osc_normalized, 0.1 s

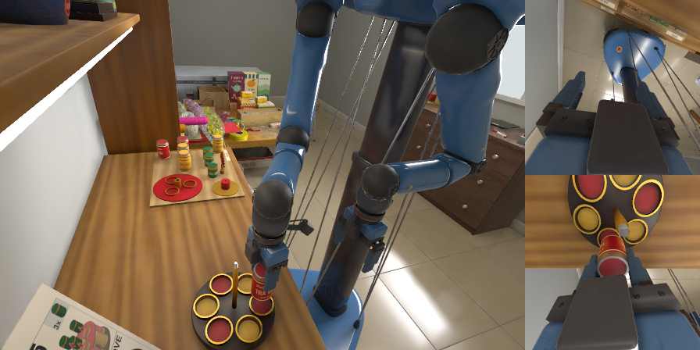R 412 183 125, 0 0 -100, 4 -100 0, 49. L 166 217 131, 0 0 -100, 0 -100 0, 94. Base. Camera 629 516 645, -42 -74 -53, -89 45 8

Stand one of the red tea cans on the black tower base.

[-0.001, 0.008, -0.046, 0.000, 0.000, 0.000, 0.21, 0.000, 0.000, 0.000, 0.000, 0.000, 0.000, -1.00, 0.000, 0.000, 0.000]
